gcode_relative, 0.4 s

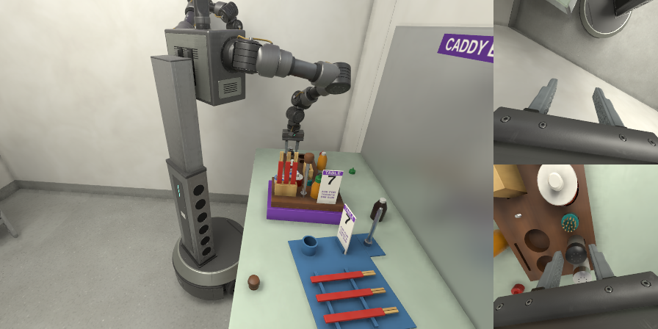R 391 -260 903, 0 0 -100, -69 73 0, 43. L 409 239 1284, 0 0 -100, -86 51 0, 60. Base. Camera -558 -967 1507, 57 64 -51, 75 -66 0

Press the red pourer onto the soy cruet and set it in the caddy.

T1 G91 G1 X12.6 Y-3.6 Z33.1
